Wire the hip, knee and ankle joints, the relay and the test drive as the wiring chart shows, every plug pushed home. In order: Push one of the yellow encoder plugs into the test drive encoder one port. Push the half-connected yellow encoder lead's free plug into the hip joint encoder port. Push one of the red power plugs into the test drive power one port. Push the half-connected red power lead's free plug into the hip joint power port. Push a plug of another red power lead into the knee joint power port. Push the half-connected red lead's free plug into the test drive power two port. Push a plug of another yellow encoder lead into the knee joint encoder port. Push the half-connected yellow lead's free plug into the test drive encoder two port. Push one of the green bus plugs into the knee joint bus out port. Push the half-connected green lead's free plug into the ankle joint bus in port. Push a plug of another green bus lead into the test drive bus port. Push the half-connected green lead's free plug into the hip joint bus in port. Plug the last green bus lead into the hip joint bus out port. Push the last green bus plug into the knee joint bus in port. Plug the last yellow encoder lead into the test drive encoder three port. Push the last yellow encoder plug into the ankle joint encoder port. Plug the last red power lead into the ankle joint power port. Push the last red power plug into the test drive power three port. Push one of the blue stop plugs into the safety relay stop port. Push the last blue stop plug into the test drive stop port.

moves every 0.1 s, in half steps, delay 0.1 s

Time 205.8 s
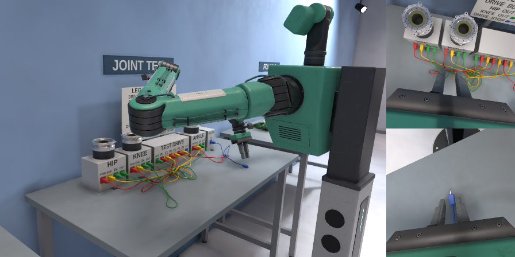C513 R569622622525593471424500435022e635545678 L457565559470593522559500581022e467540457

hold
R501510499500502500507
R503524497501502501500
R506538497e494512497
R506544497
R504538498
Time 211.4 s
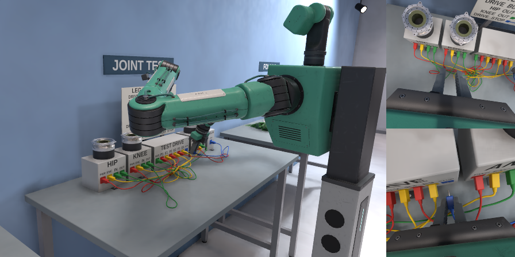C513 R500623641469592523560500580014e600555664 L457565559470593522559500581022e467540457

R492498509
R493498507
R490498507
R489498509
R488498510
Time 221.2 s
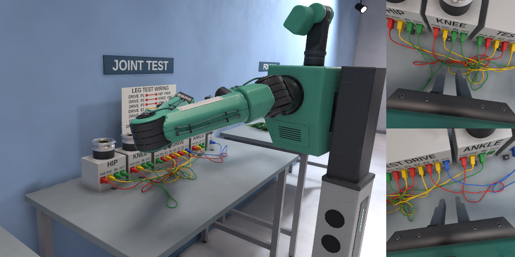C513 R520593627469592523560500580022e608541672 L472595561470593522559500581022e469552458

hold
hold
hold
hold
hold
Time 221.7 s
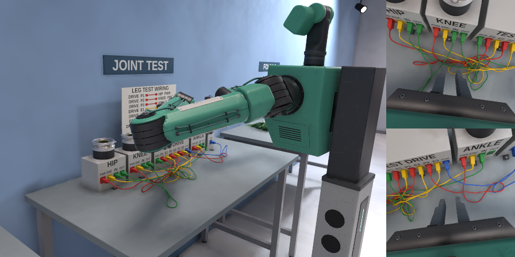C513 R520593627469592523560500580022e608541672 L472595561470593522559500581022e469552458

hold
hold
hold
hold
hold
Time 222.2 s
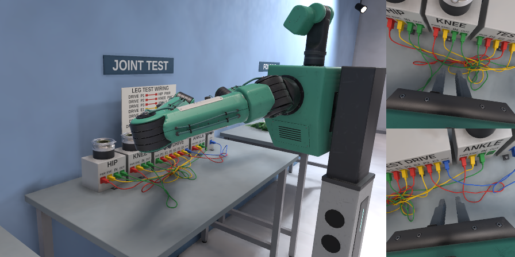C513 R520593627469592523560500580022e608541672 L472595561470593522559500581022e469552458

done
